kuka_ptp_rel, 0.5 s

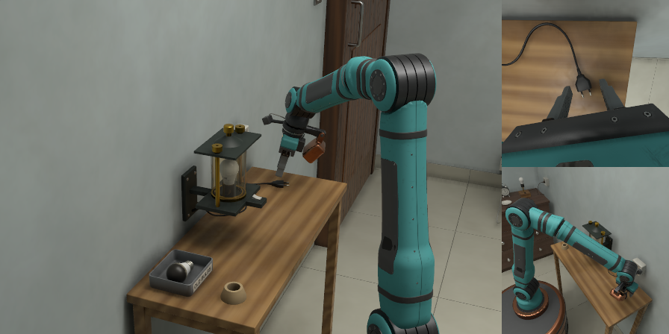R joints 66 7 111 16 57 109, 373 -575 795, 26 -2 -97, -5 -100 0, 52. Camera 335 1326 1662, 6 -91 -41, -100 -7 1

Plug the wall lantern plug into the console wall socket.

PTP_REL {A1 -1.99, A2 2.07, A3 1.24, A4 -6.68, A5 -0.23, A6 0.18}
